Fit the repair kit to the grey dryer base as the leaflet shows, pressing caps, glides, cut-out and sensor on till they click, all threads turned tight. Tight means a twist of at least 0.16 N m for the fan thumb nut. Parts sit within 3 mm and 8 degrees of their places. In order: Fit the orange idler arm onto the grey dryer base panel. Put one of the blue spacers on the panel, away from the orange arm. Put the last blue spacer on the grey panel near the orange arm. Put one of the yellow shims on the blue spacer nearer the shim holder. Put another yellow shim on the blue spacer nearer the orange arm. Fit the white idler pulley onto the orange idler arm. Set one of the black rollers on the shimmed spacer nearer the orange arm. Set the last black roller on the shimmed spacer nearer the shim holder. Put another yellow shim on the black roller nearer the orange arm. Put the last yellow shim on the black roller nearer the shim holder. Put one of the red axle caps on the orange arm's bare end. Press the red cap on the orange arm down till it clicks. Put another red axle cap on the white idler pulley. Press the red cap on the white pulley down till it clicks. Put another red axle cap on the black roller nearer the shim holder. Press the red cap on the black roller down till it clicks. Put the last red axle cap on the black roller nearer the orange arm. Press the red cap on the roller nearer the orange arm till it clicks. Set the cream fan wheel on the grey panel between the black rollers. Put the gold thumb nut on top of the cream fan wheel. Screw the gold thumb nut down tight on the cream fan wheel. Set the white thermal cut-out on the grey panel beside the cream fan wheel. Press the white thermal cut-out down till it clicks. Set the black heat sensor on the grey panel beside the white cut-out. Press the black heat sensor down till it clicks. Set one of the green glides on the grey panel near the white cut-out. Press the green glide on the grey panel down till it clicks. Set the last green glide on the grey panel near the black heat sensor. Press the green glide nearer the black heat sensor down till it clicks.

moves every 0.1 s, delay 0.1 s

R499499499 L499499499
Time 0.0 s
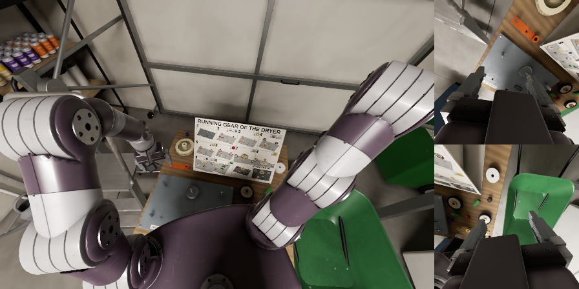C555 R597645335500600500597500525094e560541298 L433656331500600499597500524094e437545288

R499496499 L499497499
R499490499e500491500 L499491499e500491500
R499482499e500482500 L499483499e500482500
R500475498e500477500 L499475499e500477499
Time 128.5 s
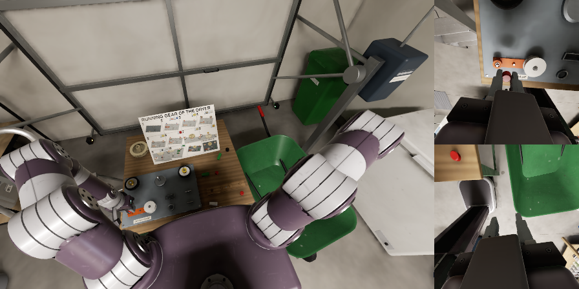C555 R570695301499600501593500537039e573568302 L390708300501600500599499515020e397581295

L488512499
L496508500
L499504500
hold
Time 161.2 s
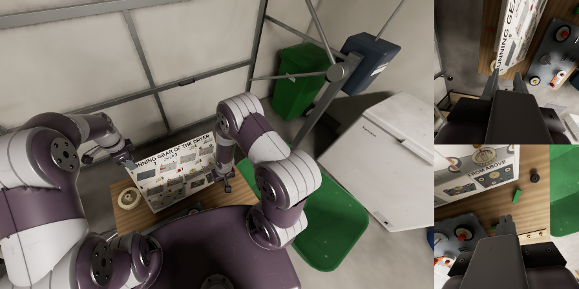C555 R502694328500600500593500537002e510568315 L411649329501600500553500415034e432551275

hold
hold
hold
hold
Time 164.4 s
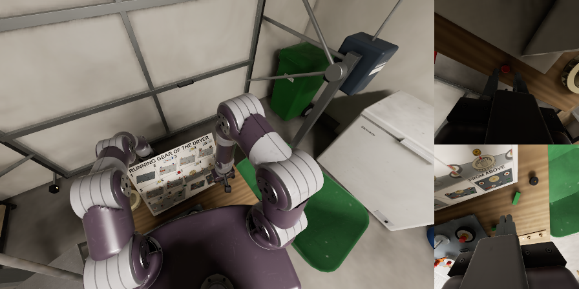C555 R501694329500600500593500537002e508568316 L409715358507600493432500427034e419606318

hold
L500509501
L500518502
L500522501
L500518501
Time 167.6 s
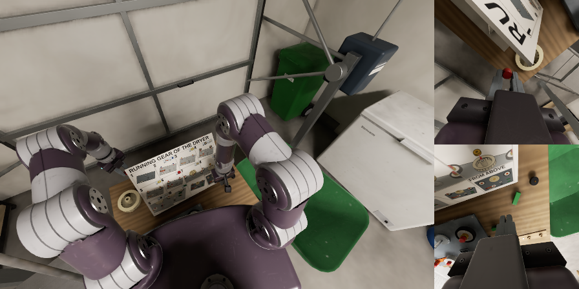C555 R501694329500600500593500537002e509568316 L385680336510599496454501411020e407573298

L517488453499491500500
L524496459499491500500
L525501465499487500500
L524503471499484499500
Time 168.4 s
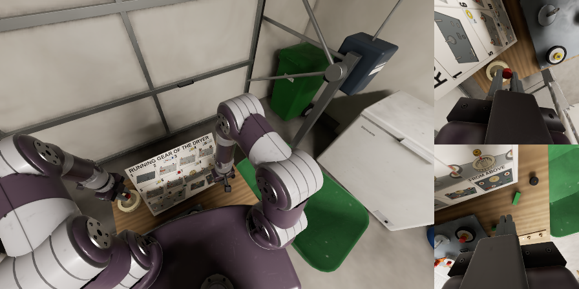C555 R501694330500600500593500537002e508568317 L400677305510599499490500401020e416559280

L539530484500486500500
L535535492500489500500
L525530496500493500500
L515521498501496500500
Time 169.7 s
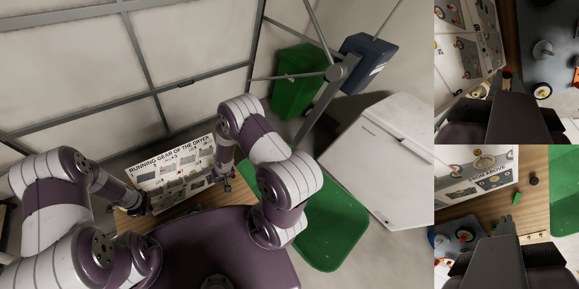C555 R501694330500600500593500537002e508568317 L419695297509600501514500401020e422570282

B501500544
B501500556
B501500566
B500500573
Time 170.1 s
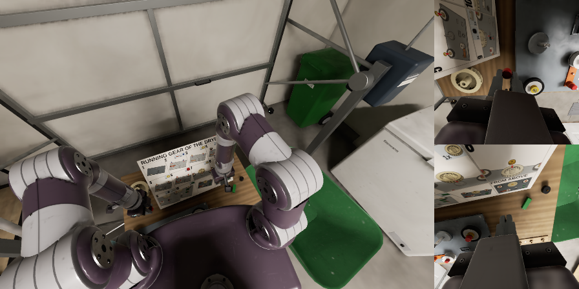C555 R501694330500600500593500537002e510568316 L419695297509600501514500401020e422570284

B500500576
B500500575
B501500569
B501500563
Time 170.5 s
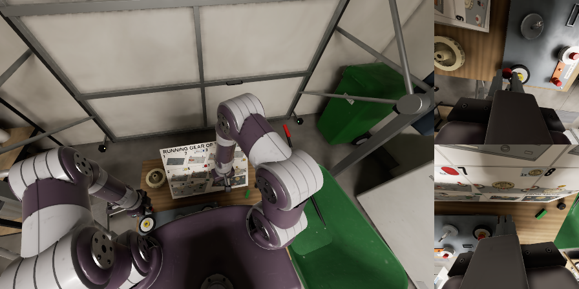C555 R501694330500600500593500537002e510568316 L419695297509600502514500401020e423570284

B501500552
B500500539
B500500524
hold
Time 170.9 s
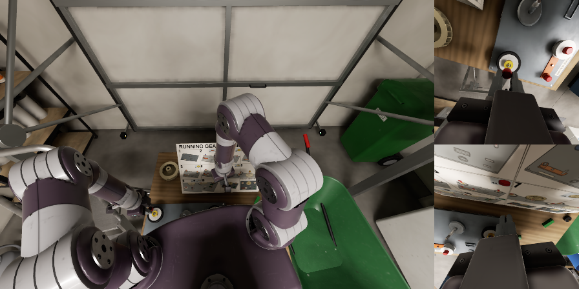C555 R501694330500600500593500537002e509568317 L419695297509600501514500401020e422570283

hold
hold
hold
hold
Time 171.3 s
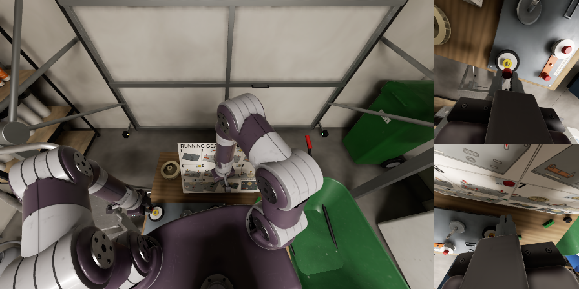C555 R501694330500600500593500537002e508568317 L419695297509600501514500401020e421570282

hold
L501506498
L501513497
L501517497
L500515498
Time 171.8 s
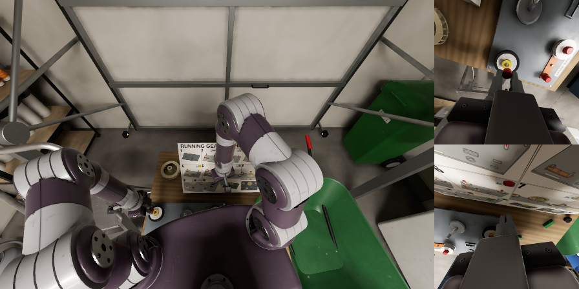C555 R501694330500600500593500537002e508568317 L419698297509600501514500401020e421573283

L500511499
L500506499
L501503499
L501501499
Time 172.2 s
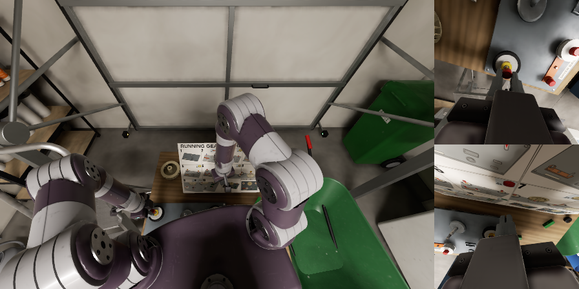C555 R501694330500600500593500537002e508568317 L419703296509600501514500401020e421578283

hold
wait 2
L501500499
hold
hold
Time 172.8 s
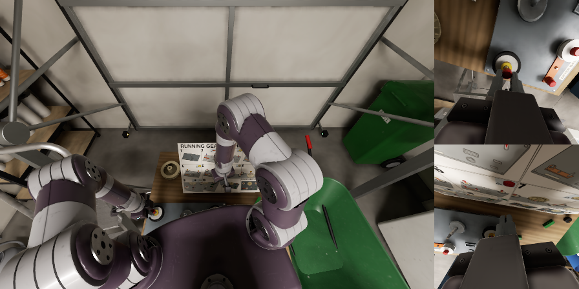C555 R501694330500600500593500537002e508568317 L419703296509600501514500401020e421578283

hold
L501503500
L502507501
L502509500
L501509499
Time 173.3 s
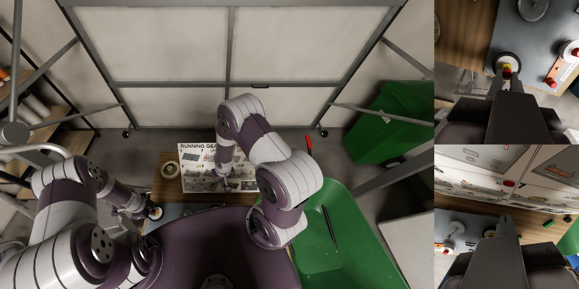C555 R501694330500600500593500537002e508568317 L419705297509600501514500401020e421580283

L500506499
L501504499
hold
hold
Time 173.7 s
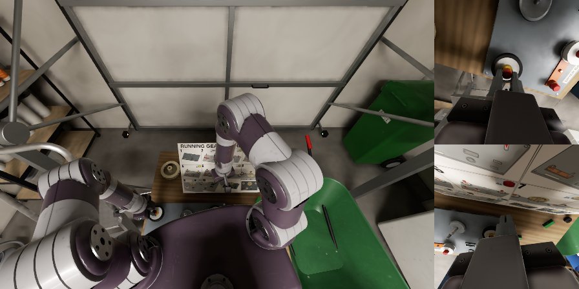C555 R501694330500600500593500537002e508568317 L419708297509600501514500401020e421582283

hold
L501500499500500500510
L501498499500500500509
L500491499
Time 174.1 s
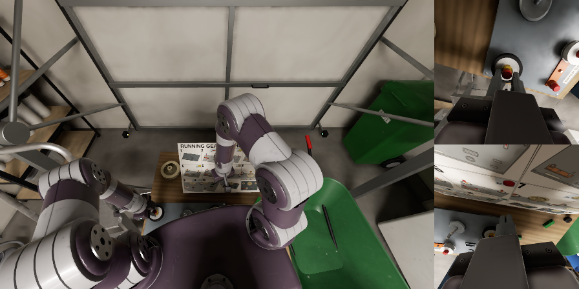C555 R501694330500600500593500537002e508568317 L419708297509600501514500401030e421583283

L501485499500500501500
L504488500499500506500
L507496500499500510500
L505500500499500508500
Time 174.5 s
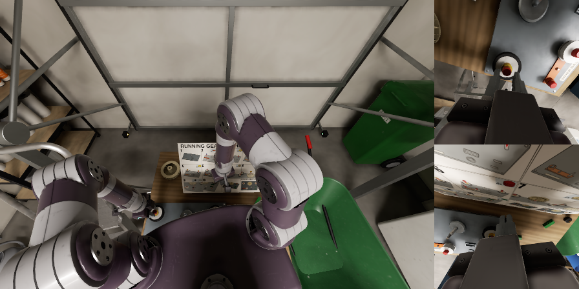C555 R501694330500600500593500537002e508568317 L420704297506600501514500401029e422578285

L502500500
hold
hold
L500499499500500500477
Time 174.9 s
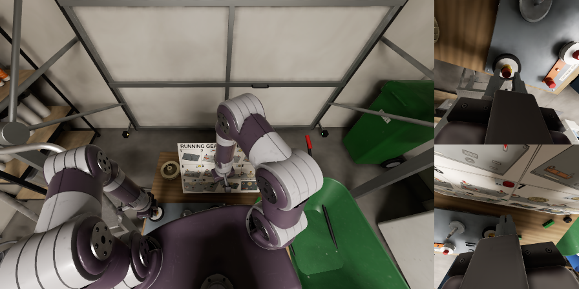C555 R501694330500600500593500537002e508568317 L421704297499600500514500401029e425577289

hold
hold
hold
L501500499
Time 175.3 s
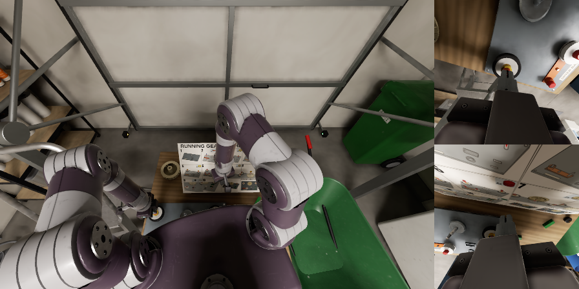C555 R501694330500600500593500537002e508568317 L421704297499600500514500401002e424577289

L501503499
L501505499
hold
L500501499
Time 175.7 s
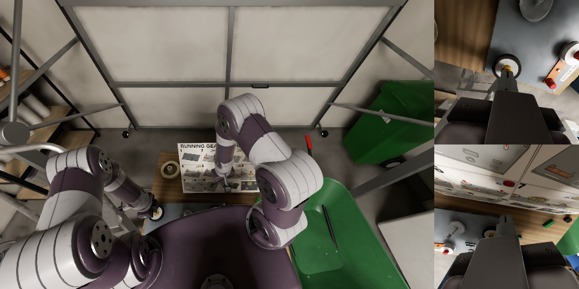C555 R501694330500600500593500537002e508568317 L421705297499600500514500401002e425579289

hold
hold
L500504499
L500507499
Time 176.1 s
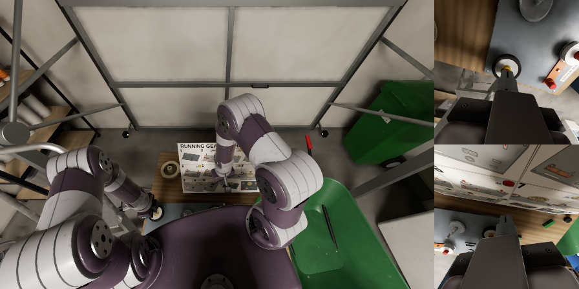C555 R501694330500600500593500537002e508568317 L421705297499600500514500401002e424579289

L500510499
L500512499
hold
hold
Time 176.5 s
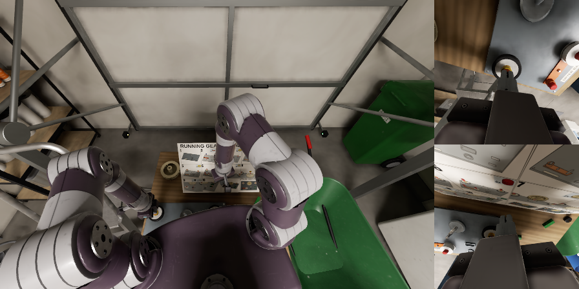C555 R501694330500600500593500537002e507568318 L420706298498600501514501401002e424579290

L500506499
L500501499
L501500499
hold
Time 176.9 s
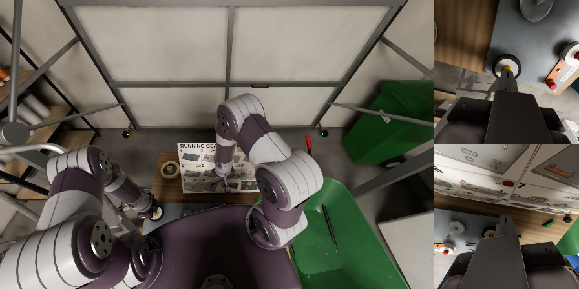C555 R501694330500600500593500537002e508568317 L421705297499600500514500401002e424579289

hold
hold
L501491501500499499500
L501483506500498499507
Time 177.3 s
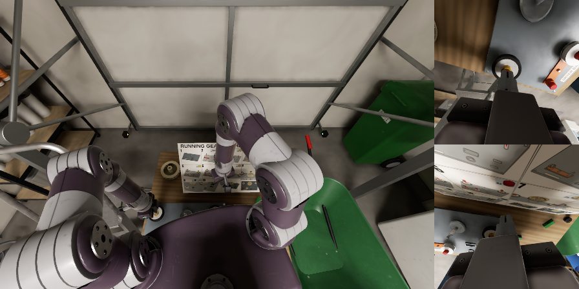C555 R501694330500600500593500537002e508568317 L421705297499600500514500401002e425579289

L503483524500496500500
L505488541500495500508
L505494549500493500500
L505499548500493499500
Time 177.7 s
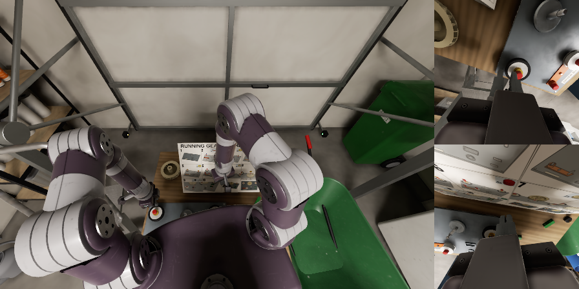C555 R501694330500600500593500537002e508568317 L422699309499600500520500402017e425573299

L504502536500494499500
L502501517
hold
hold
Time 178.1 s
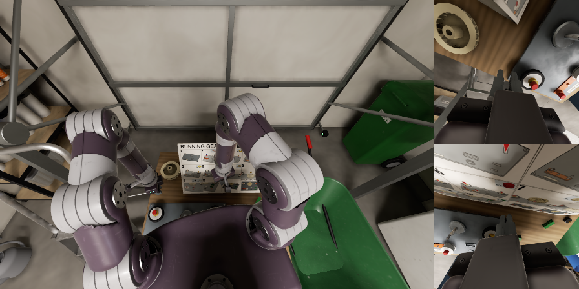C555 R501694329500600500593500537002e508568316 L424700320500600499527499404017e425573311

hold
L500499500500500501500
hold
Le499500505
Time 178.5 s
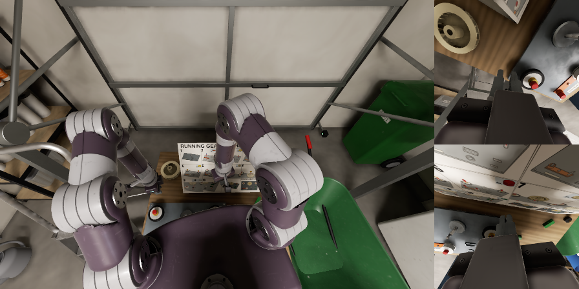C555 R501694330500600500593500537002e508568317 L423699321499600500527500404017e425573313

Le498500507
Le497500510
Le496499512
L501500504500499500507
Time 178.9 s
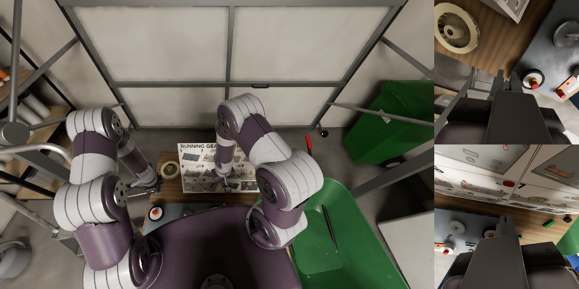C555 R501694329500600500593500537002e508568317 L423699321499600499527500404017e426573313

L503501524501496499500
L505503544500492500514
Re501500499 L505503555499490500500e511513516
L505503559498490501506
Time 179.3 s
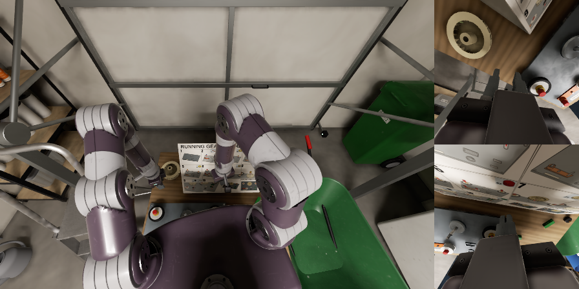C555 R501695330500600500593500537002e508570317 L425703332501600502534501406032e426576319

L502502560498490503500
L503504555501491502500
L505514538501494500500
L503518523501496500500
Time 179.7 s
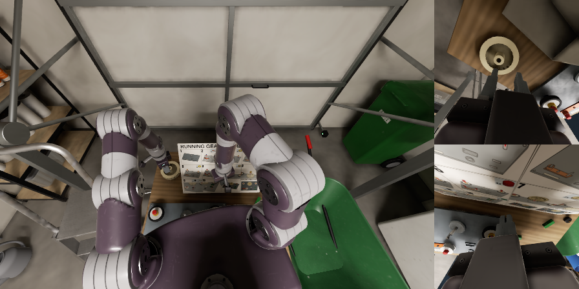C555 R501694329500600500593500537002e508568316 L427704355499600499545500411038e431583323

L501515510
L501509502501499499503
L501504498501500499500
L501502498
